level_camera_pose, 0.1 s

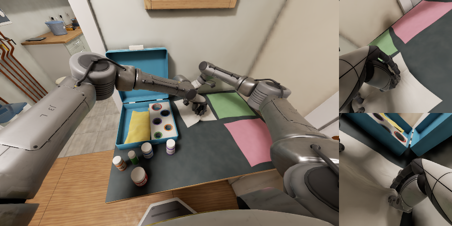R 144 527 642, -1 100 4, -99 -1 -13, 16, tips 16 32 132, 24 62 133, 6 67 134, -11 67 131. L 167 495 473, 2 100 0, -99 2 -17, 0, tips 20 -54 129, 24 -69 133, 6 -47 133, -11 -57 131. Base. Head -12 46. Camera 541, 0 72 69, 100 0 0
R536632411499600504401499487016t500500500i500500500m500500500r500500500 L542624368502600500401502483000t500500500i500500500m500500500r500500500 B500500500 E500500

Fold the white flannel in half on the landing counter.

R535632410498600503401499487000t500513497i500494499m500494499r500495500 Lt499493497i499503500m500502499 B500500501
